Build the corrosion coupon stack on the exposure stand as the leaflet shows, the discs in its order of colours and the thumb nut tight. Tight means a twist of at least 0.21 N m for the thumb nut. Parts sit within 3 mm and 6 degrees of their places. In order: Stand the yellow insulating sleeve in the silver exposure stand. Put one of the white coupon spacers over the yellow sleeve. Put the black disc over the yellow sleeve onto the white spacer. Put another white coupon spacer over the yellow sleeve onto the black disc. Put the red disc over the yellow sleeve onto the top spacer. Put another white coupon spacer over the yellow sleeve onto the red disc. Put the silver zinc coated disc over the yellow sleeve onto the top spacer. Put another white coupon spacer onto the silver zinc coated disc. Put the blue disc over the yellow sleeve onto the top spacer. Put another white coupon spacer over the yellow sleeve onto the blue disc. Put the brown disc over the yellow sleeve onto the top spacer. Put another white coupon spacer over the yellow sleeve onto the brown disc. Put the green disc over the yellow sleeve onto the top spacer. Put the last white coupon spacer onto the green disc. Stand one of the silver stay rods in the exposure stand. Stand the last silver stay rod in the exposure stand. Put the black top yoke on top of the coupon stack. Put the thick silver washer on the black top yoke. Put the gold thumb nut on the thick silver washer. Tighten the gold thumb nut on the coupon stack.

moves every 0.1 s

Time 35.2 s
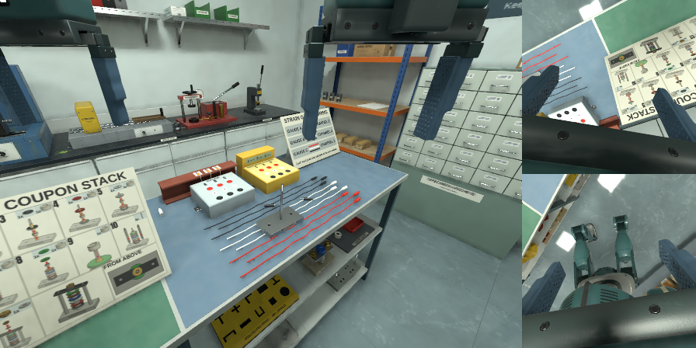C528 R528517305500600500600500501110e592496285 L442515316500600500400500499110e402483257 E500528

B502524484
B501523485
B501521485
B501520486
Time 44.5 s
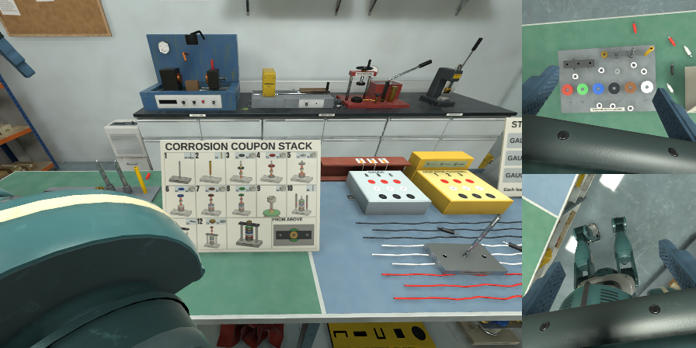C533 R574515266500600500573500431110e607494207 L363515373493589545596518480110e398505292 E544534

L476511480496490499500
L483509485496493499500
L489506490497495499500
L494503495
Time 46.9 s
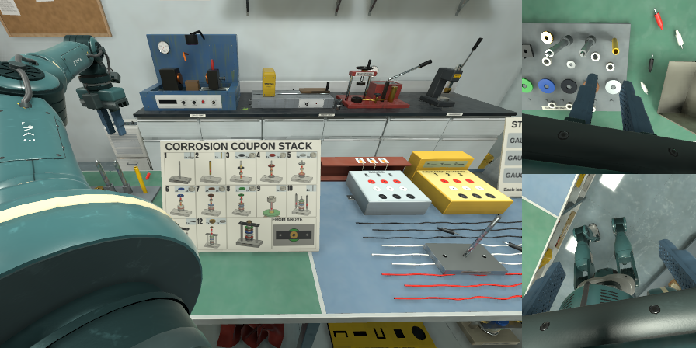C533 R574515266500600500573500431110e607494207 L392565401499600501598501480027e415519329 E544534

L509548508
L505546504499501500500
L502542501
L500533500500500500500
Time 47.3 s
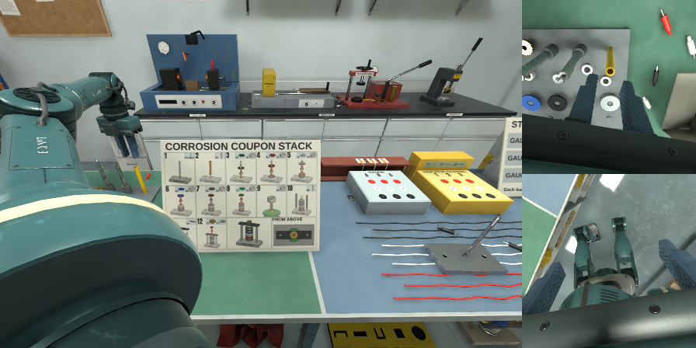C533 R574515266500600500573500431110e607494207 L394585402500600499598500479027e414528330 E544534

L500522501
L500511500
hold
hold
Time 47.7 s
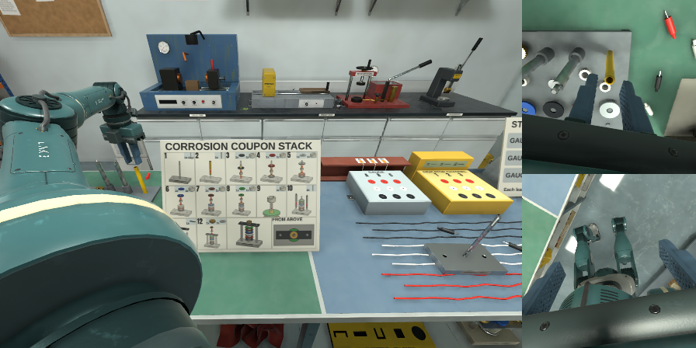C533 R574515266500600500573500431110e607494207 L394589403500600500598500479027e413531330 E544534

L500505499
L500511498
L501516498
L500517499
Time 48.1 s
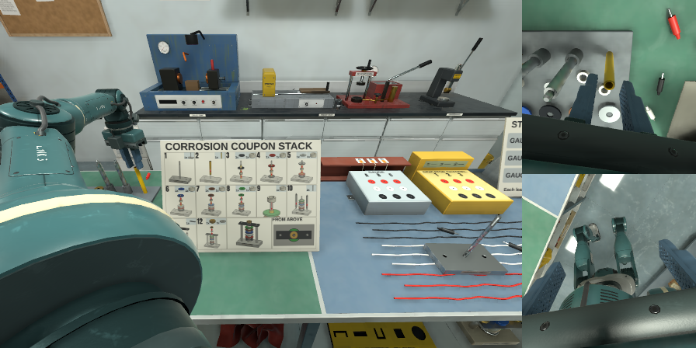C533 R574515266500600500573500431110e607494207 L395594402500600500598500479027e412532329 E544534

L500516499
L500514499
L500507500
hold
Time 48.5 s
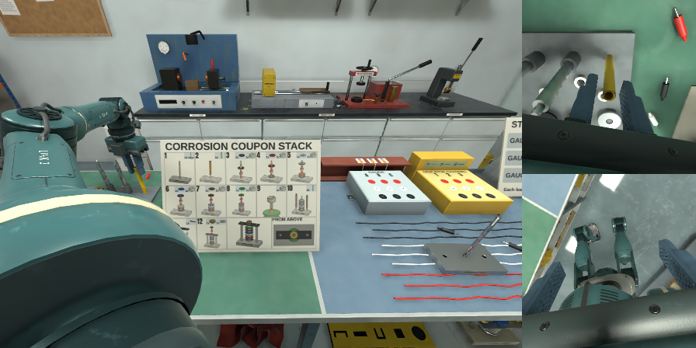C533 R574515266500600500573500431110e607494207 L394599402500600500598500479027e412535329 E544534

hold
L500500500500500500479
hold
hold
hold
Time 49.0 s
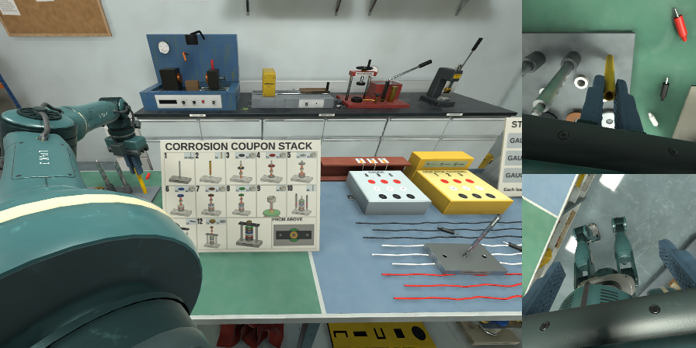C533 R574515266500600500573500431110e607494207 L394599402500600500598500479012e412535329 E544534

hold
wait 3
L500491500
L500481501
L500471500
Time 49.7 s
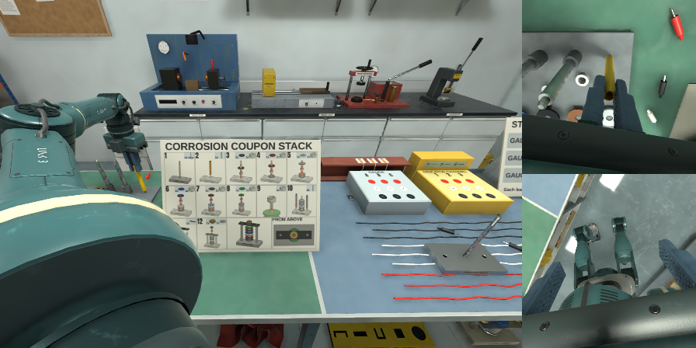C533 R574515266500600500573500431110e607494207 L395595402500600500598500479012e412533329 E544534

L500464500
L500455500
L501450499
L504449496499502500500
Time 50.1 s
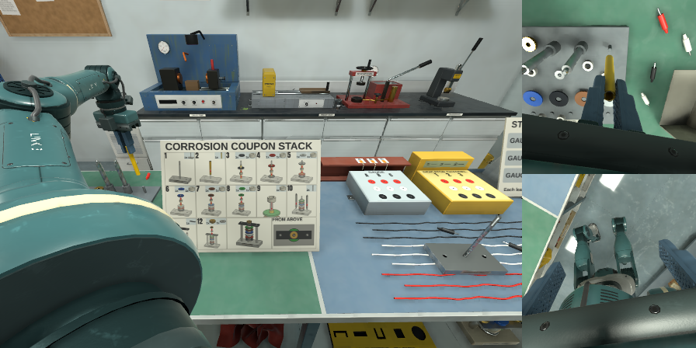C533 R574515266500600500573500431110e607494207 L394576402500600500598500479012e414524329 E544534

L507452491499504500500
L511463485499506500500
L514476479498508501500e486481478
L515483476497510501500
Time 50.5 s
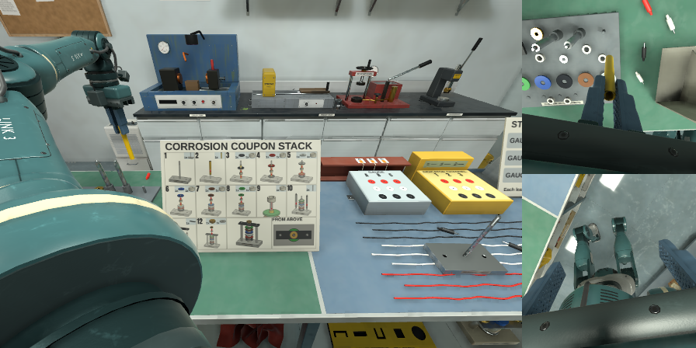C533 R574515266500600500573500431110e607494207 L399559396499600498595501470012e412514323 E544534

L520486468496513501500
L526489460496516501500
L528491456496517501500
L529492457495517501500
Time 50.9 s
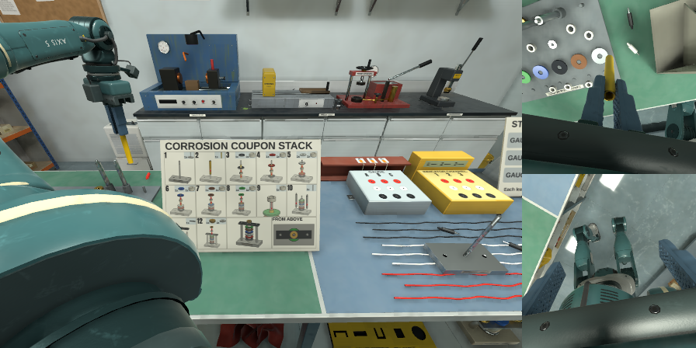C533 R574515266500600500573500431110e607494207 L410554379495600494586501449012e404507308 E544534

L532495460496518501500
L534498462498519500500
L535501466499519499500
L537504470500518498500
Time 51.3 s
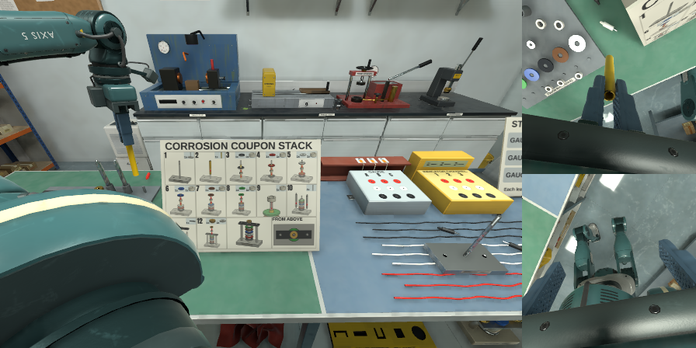C533 R574515266500600500573499431110e607494207 L424553362492599493569501427012e401503297 E544534

L540508475501518497500
L541511479502518496500
L542514484503517494500
L544516487503517492500
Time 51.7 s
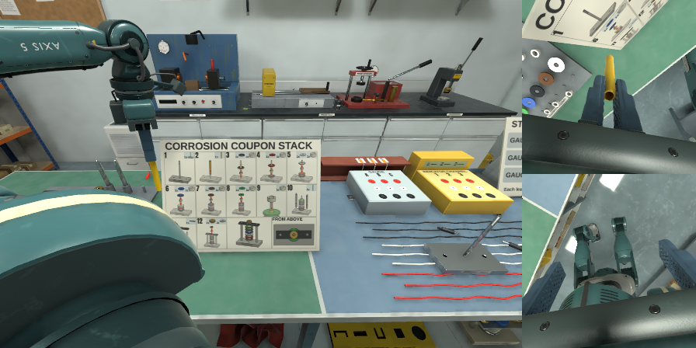C533 R574515266500600500573500431110e607494207 L442558353496600498547500412012e398505294 E544534

L544518490503517491500e495518513
L544520491503516491500e496521517
L544520491502516491500
L546519490501515490500
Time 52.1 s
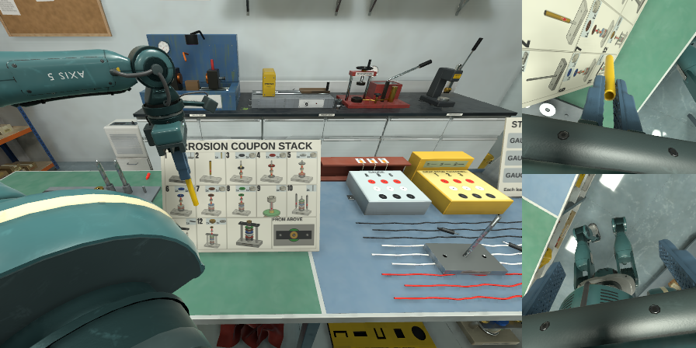C533 R574515266500600500573500431110e607494207 L462566348509600502523500403012e397514301 E544534

L549516491501512490500
L552511493501509490500
L552504496501503492500
L551497498501498493500
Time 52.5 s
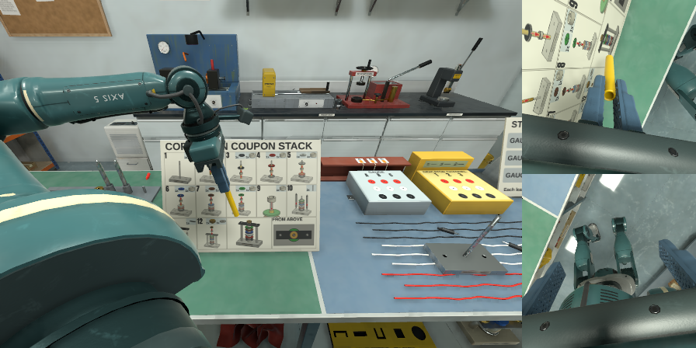C533 R574515266500600500573500431110e607494207 L484571345522597502510500401012e402524316 E544534

L545492501501494494500
L537489503501491496500e545570546
L529490504501491498500e546555535
L520491503501493499500e534529521
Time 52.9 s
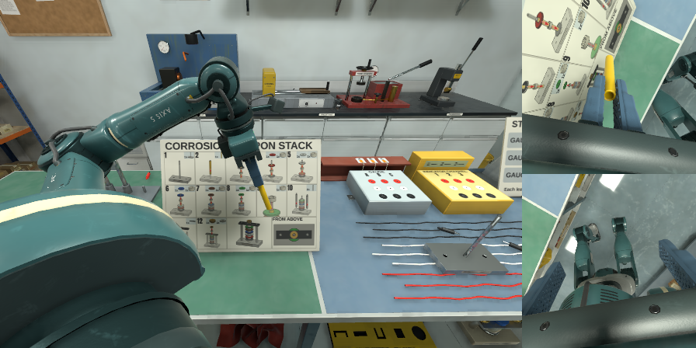C533 R574515266500600500573499431110e607494207 L501566346528596506521499402012e420550335 E544534

L518492502501493499500e529513515
L524489502501491499500e533505517
L534486502500488499500e542498520
L543484501500486500500e550488520
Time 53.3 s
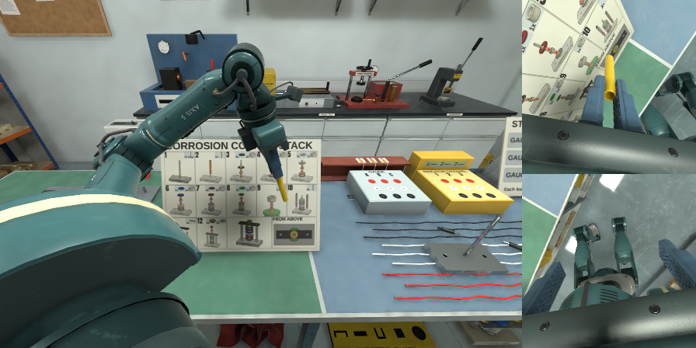C533 R574515266500600500573499431110e607494207 L512561347528595510535499406012e435552343 E544534

L548484499500485502500e554480518
L550486496499486503500e554473513
L551490493498489503500e552472508
Re499500500 L551493491498491504500e549469502
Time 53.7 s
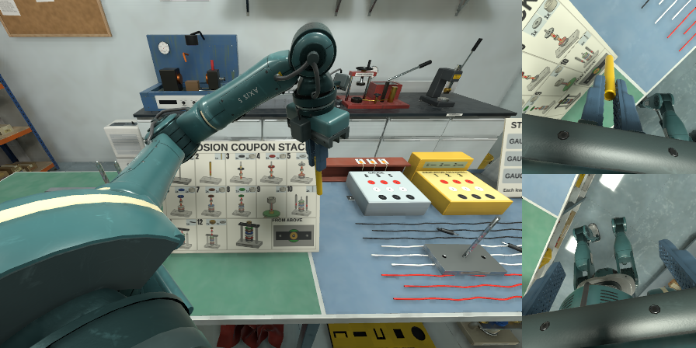C533 R574516266500600500573499431110e607494207 L534556345521597513553500416012e459543349 E544534

L550496489497491505500e548467497
L550497487495492506500e547466492
L550498486494493506500e547467487
L550499485494494506500e548467481
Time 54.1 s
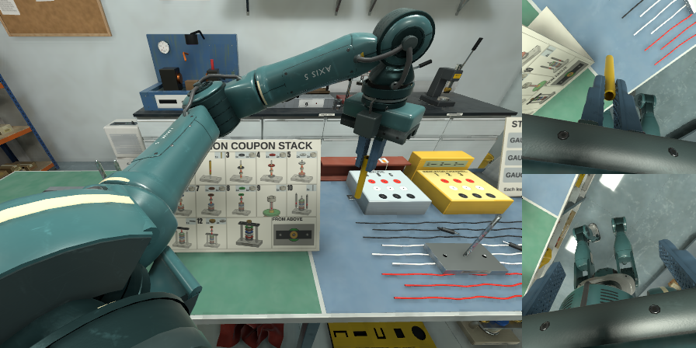C533 R574515266500600500573499431110e607494207 L556554340510599509564500423012e481527346 E544534

L550499485495494505500e550470475
L551499486495494504500e553482471
L550501487495495503500
L548505487496497502500
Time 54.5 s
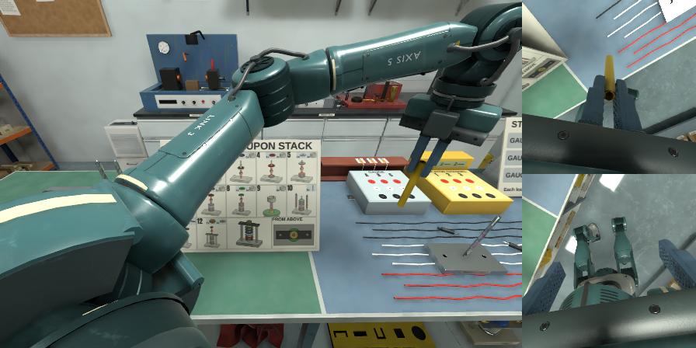C533 R574515266500600500573499431110e607494207 L578553334501600502571501429012e505518333 E544534

L541506489498498501500
L529506492
L517505495
hold
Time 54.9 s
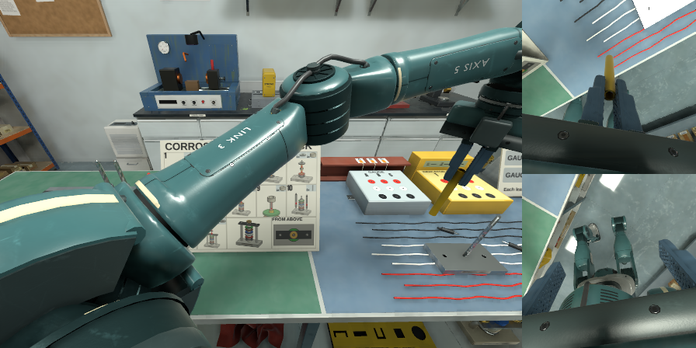C533 R574515266500600500573500431110e606494207 L591555331500600501572501431011e519519321 E544534

L501502500
L500501500499500500500
hold
hold
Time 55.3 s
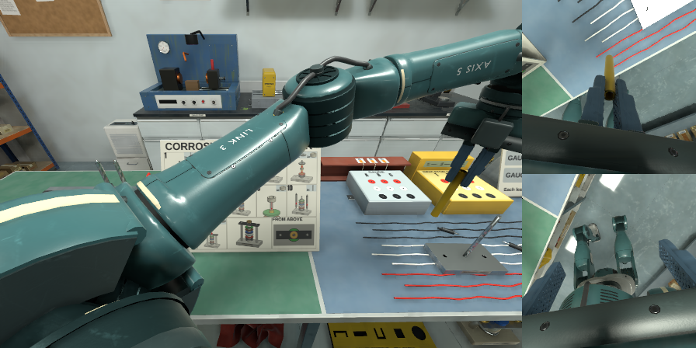C533 R574515266500600500573500431110e607494207 L592555331500600500572500431011e520519321 E544534

B502498500
B508493500
B516486500
B524479499
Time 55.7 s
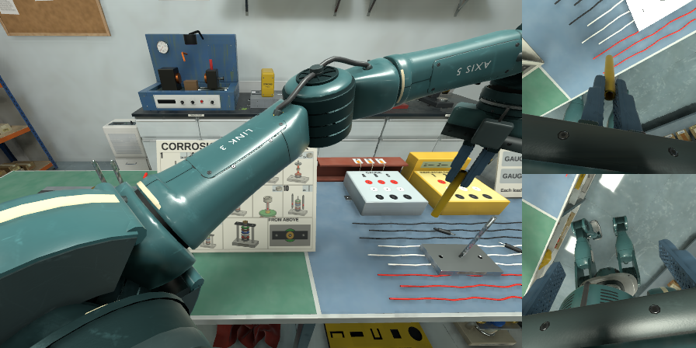C533 R574515266501600500573499431110e607494207 L592555331500600500572500431011e520519321 E544534

B530473499
B535470499
B537468499
B536468499
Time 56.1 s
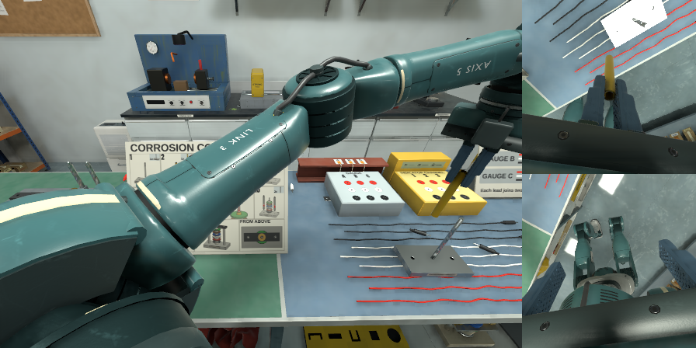C533 R574515266500600500573499431110e607494207 L592555331500600500572500431011e520519321 E544534

B533471499
B529475499
B523480499
B516486500
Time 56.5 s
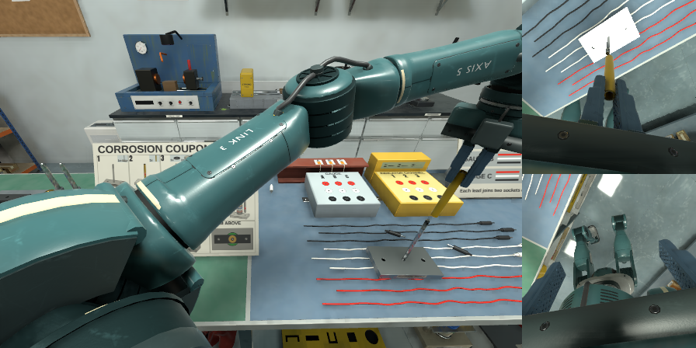C533 R574515266500600500573500431110e606494207 L592556331500600500572500431011e519519321 E544534

B508493500
hold
hold
hold
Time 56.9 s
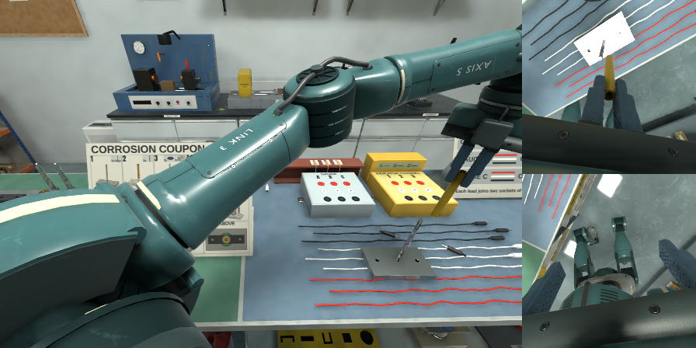C533 R574515266500600500573500431110e607494207 L592555331500600500572500431011e520519321 E544534

hold
hold
hold
L499503498
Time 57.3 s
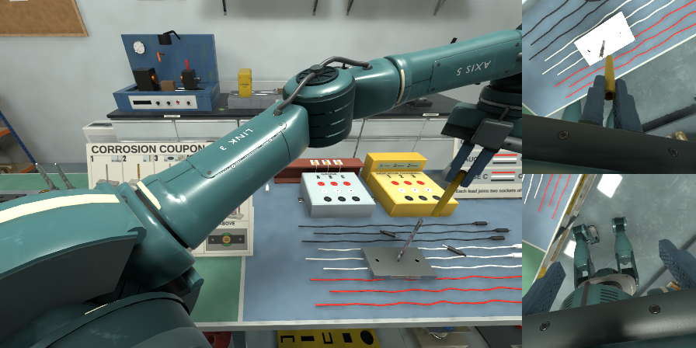C533 R574515266500600500573500431110e607494207 L592555331500600500572500431011e520519321 E544534

L498506496
L498508496
L498507497
L499504498
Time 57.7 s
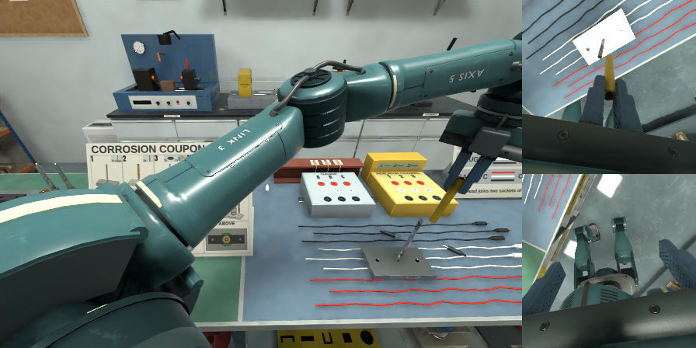C533 R574515266500600500573500431110e607494207 L591558329500600500572500431011e518521323 E544534

hold
hold
hold
L498500501
L497501502
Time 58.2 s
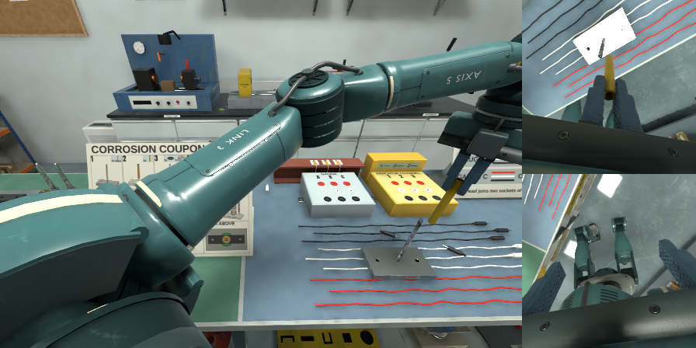C533 R574515266500600500573500431110e607494207 L590559329500600500572500431011e518521324 E544534

L496501503
L496501503
L496501503
L496501503
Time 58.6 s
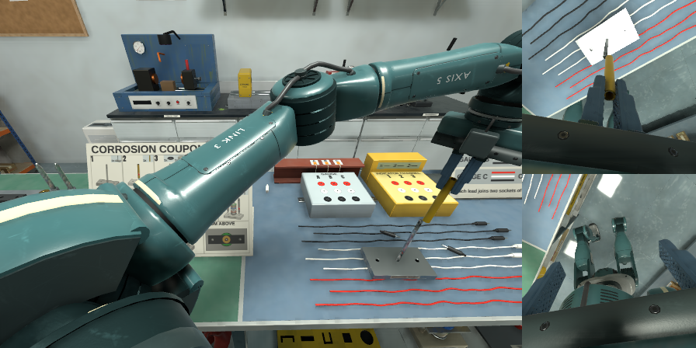C533 R574515266500600500573500431110e607494207 L589559330500600500572500431011e516521326 E544534

L496501503
L497502502
L498504501
L499505500
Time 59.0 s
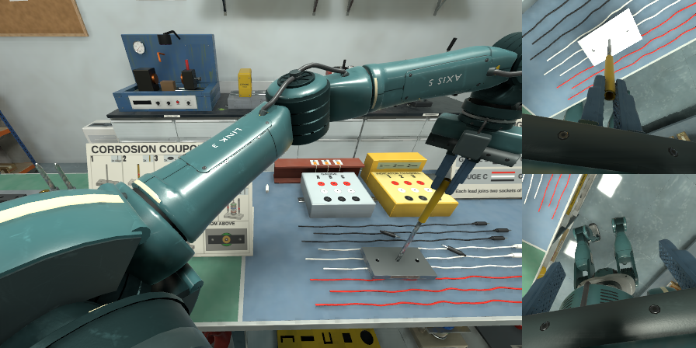C533 R574515266500600500573500431110e607494207 L587560331500600500572500431011e514522327 E544534

L500505500
L500505500
hold
hold
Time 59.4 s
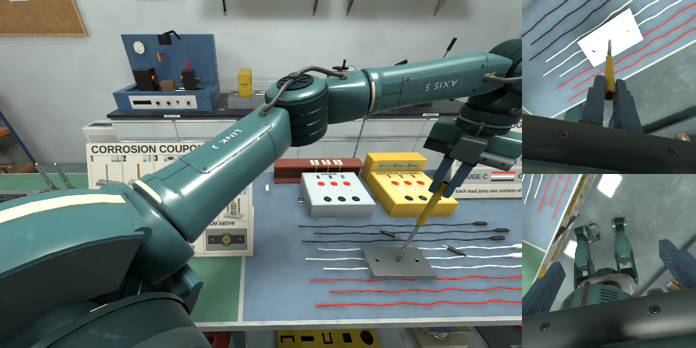C533 R574515266500600500573500431110e607494207 L587562331500600500572500431011e514523328 E544534

hold
L500508500
L500519499
L500530499
L500538499
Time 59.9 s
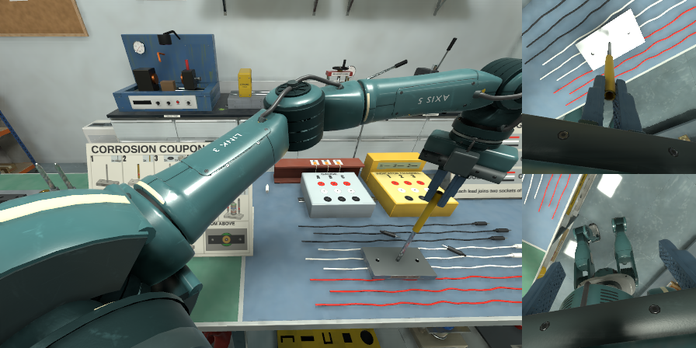C533 R574515266500600500573500431110e607494207 L587570331500600500572500431011e513526330 E544534

L500542499
L500541499
L500540499
L500537498
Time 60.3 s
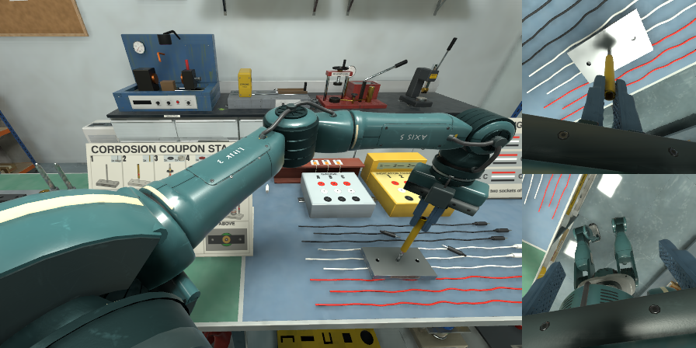C533 R574515266500600500573500431110e607494207 L588588331500600500572500431011e512535332 E544534

L500527498
L500517498499500500519
L500509498
L500503498500500500500
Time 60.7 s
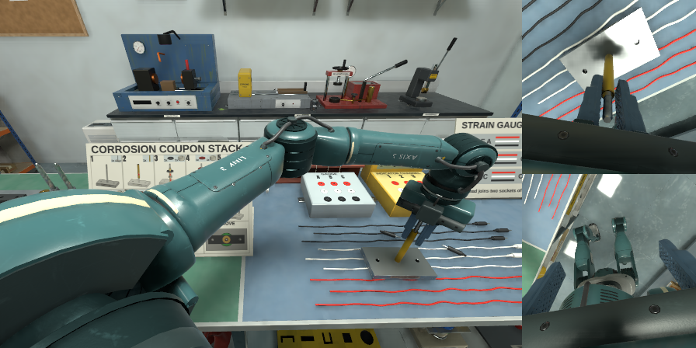C533 R574515266500600500573500431110e607494207 L588597331500600499572500431021e513540332 E544534

hold
hold
hold
hold
L500491500
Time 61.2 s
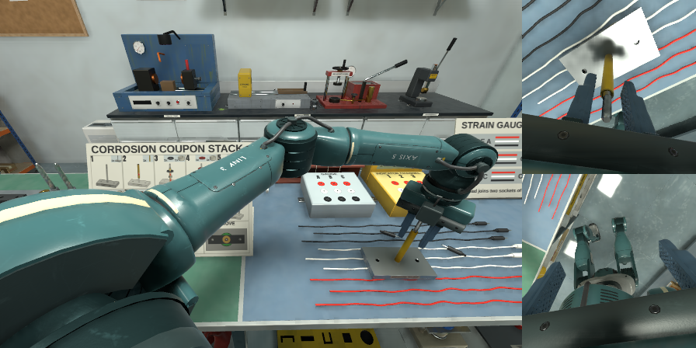C533 R574515266500600500573500431110e607494207 L587596331500600500572500431030e513540332 E544534

L500480501
L499468502500501500500
L495460503500502499500
L486458510502506498500
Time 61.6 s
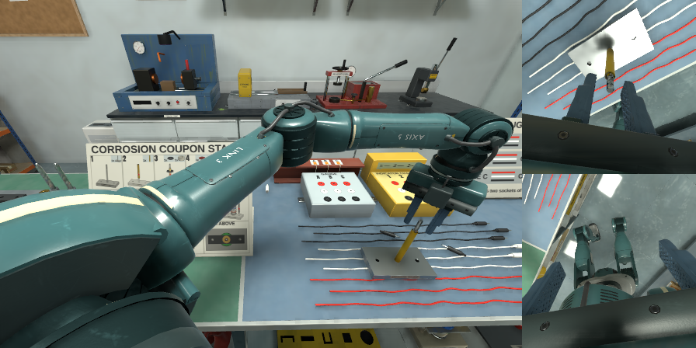C533 R574515266500600500573500431110e607494207 L586583332501600500571500430030e511533333 E544534

L477461517503510497508
L470466523503511496500
L465472526503509496500
L460481528503503497500
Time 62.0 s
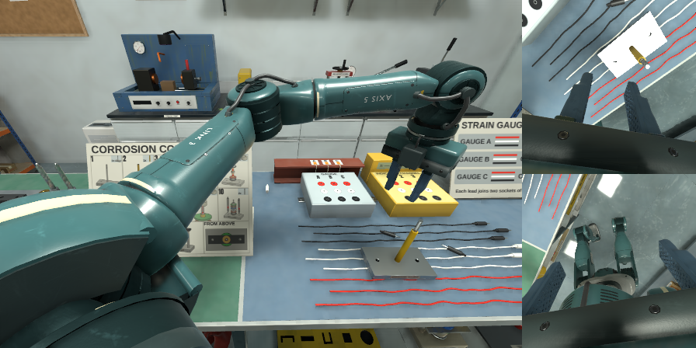C533 R574515266500600500573500431110e607494207 L574568341507600505560500420038e496526341 E544534

L457490530502497498500
L456496531501493498500
L456499531501491498500
L456500531501491499500
